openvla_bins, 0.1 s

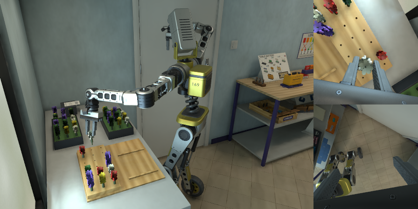R 115 -462 1902, 0 91 41, 45 -37 81, 110. L -348 149 1239, -10 98 17, -93 -15 33, 28. Base. Camera 839, 0 -91 -41

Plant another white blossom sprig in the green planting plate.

128 128 128 128 128 128 255 132 117 143 128 128 128 3 128 128 128
